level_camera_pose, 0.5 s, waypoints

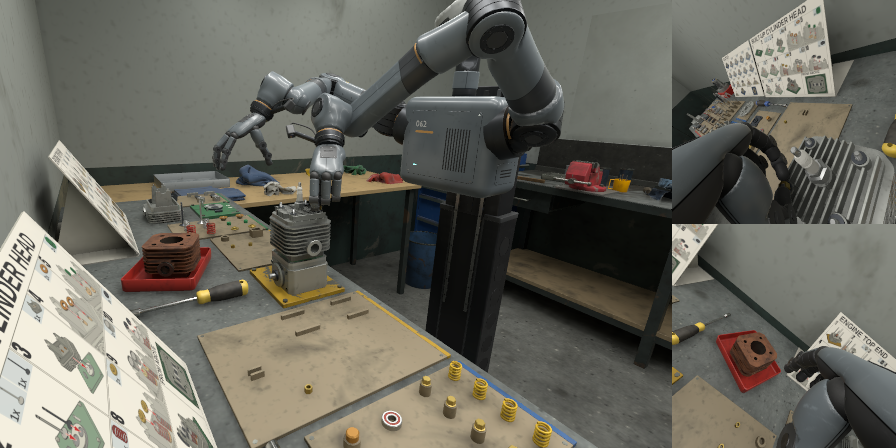R -237 147 990, 2 100 1, -83 2 -56, 96, tips 17 -21 118, 30 113 120, 6 114 121, -19 114 117. L -26 201 751, 0 100 0, -2 0 100, 0, tips 17 -35 107, 25 -57 108, 6 -44 68, -13 -40 60. Base. Camera 379, 1 29 96, 100 -4 0
R441537498502600501417502444096t500500500i500500500m500500500r500500500 L493550438500600500498500600000t500500500i500500500m500500500r500500500 B500500500

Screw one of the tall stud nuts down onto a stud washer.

L493550437499600500588500548000t501493497i500507496m500499495r500499497
